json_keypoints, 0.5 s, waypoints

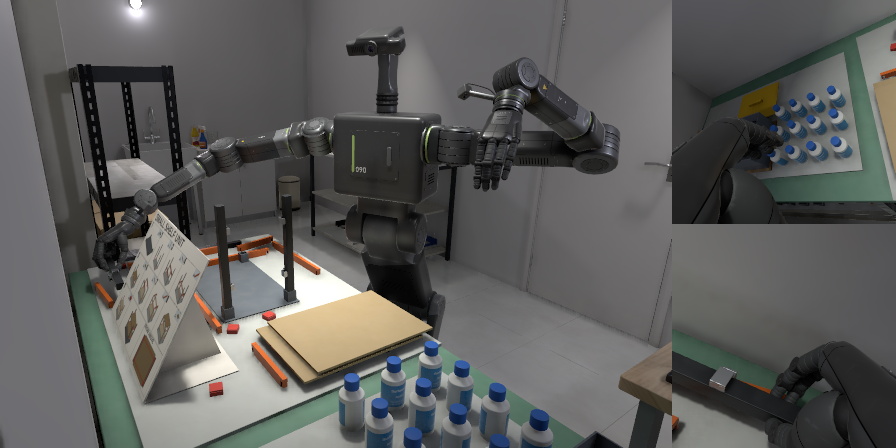R 515 -633 76, 27 25 -93, 88 -45 14, 15, tips 16 32 124, 24 63 125, 6 63 125, -9 41 57, -20 38 54. L 298 369 407, 0 0 -100, -100 0 0, 96, tips 15 12 123, 21 -106 124, 4 -106 125, -13 -107 122, -28 -104 102. Base. Camera 1245 567 598, -82 -49 -30, -51 86 0
{"right": {"points": [482.0, -662.8, 188.1, 499.1, -625.4, 74.0, 530.4, -641.3, 78.9], "thumb": [15.7, 32.5, 123.9], "index": [23.8, 63.1, 124.8], "middle": [6.4, 62.5, 125.1], "ring": [-9.5, 40.8, 57.4], "little": [-20.4, 38.1, 53.8]}, "left": {"points": [297.6, 368.4, 526.8, 239.8, 369.3, 406.7, 355.8, 368.7, 406.9], "thumb": [15.1, 12.0, 123.1], "index": [21.1, -105.7, 124.2], "middle": [4.0, -106.2, 125.3], "ring": [-12.5, -106.9, 121.5], "little": [-28.1, -104.4, 102.2]}, "base": [0.0, 0.0, 0.000]}

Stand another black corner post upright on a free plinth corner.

{"right": {"points": [430.6, -600.8, 256.7, 459.3, -606.1, 139.8, 478.5, -607.3, 146.4], "thumb": [16.6, 45.7, 119.8], "index": [22.9, 57.1, 123.0], "middle": [6.0, 55.6, 122.1], "ring": [-9.6, 41.0, 57.0], "little": [-19.8, 38.0, 54.1]}, "left": {"points": [297.0, 368.7, 526.9, 239.2, 369.4, 406.8, 355.2, 368.8, 407.0]}, "base": [0.0, -0.1, 0.000]}
